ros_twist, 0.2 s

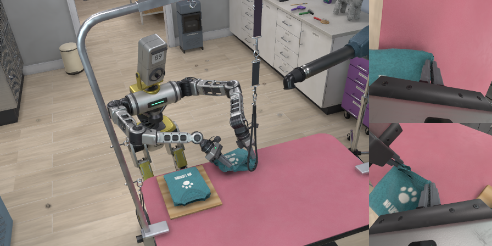R 609 152 977, 61 51 -61, 71 -70 13, 3. L 620 285 978, 31 24 -92, 95 -15 29, 4. Base. Camera 1774 -573 2189, -75 33 -57, 45 89 -8

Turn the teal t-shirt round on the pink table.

right_twist: {linear: {x: 0.043, y: -0.014, z: -0.082}, angular: {x: -0.01, y: -0.04, z: 0.01}}
right_gripper: {position: 0.000}
left_twist: {linear: {x: 0.044, y: -0.016, z: -0.081}, angular: {x: 0.10, y: 0.12, z: 0.06}}
left_gripper: {position: 0.000}
cmd_vel: {linear: {x: 0.000, y: 0.000}, angular: {z: 0.00}}
